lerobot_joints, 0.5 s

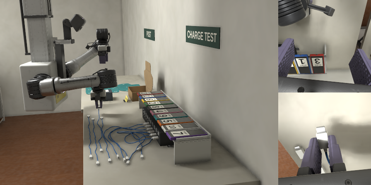R joints 96 -2 -100 115 -91 73 23, 295 130 60, -1 11 -99, 100 8 0, 16. L joints 122 51 -79 124 128 -107 81, 330 207 347, 0 0 -100, 0 100 0, 94. Torso joints 257. Base. Camera 685 -1866 613, -6 97 -23, 100 5 -3
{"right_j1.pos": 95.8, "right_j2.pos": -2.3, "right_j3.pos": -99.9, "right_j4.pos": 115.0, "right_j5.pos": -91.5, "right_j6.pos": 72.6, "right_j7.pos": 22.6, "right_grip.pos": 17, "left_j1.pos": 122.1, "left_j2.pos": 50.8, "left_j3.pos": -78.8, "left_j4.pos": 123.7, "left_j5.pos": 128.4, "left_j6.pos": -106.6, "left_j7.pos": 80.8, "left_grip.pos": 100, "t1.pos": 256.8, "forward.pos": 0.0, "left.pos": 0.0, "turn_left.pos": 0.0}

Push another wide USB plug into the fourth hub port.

{"right_j1.pos": 100.3, "right_j2.pos": 10.8, "right_j3.pos": -98.0, "right_j4.pos": 120.8, "right_j5.pos": -88.0, "right_j6.pos": 74.6, "right_j7.pos": 36.2, "right_grip.pos": 0, "left_j1.pos": 122.0, "left_j2.pos": 50.9, "left_j3.pos": -78.9, "left_j4.pos": 124.0, "left_j5.pos": 128.3, "left_j6.pos": -106.5, "left_j7.pos": 80.9, "left_grip.pos": 100, "t1.pos": 258.7, "forward.pos": -0.1, "left.pos": 0.0, "turn_left.pos": 0.0}
